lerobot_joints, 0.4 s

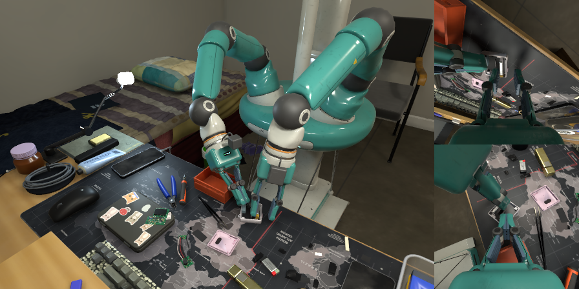R joints -17 64 66 36 32 97, 651 131 30, 26 68 -68, 93 -36 0, 0. L joints -3 47 76 -26 44 47, 651 189 28, 28 -4 -96, -47 87 -17, 29. Torso joints 407. Camera 1074 398 503, -66 -53 -54, -61 79 -2
{"right_j1.pos": -17.1, "right_j2.pos": 64.3, "right_j3.pos": 66.1, "right_j4.pos": 36.1, "right_j5.pos": 32.3, "right_j6.pos": 97.3, "right_grip.pos": 0, "left_j1.pos": -2.8, "left_j2.pos": 47.4, "left_j3.pos": 76.1, "left_j4.pos": -26.4, "left_j5.pos": 43.5, "left_j6.pos": 46.7, "left_grip.pos": 30, "t1.pos": 407.4}

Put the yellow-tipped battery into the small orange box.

{"right_j1.pos": -16.9, "right_j2.pos": 65.9, "right_j3.pos": 65.1, "right_j4.pos": 34.7, "right_j5.pos": 32.0, "right_j6.pos": 98.2, "right_grip.pos": 0, "left_j1.pos": -3.2, "left_j2.pos": 48.9, "left_j3.pos": 72.9, "left_j4.pos": -25.1, "left_j5.pos": 46.3, "left_j6.pos": 45.6, "left_grip.pos": 30, "t1.pos": 406.5}
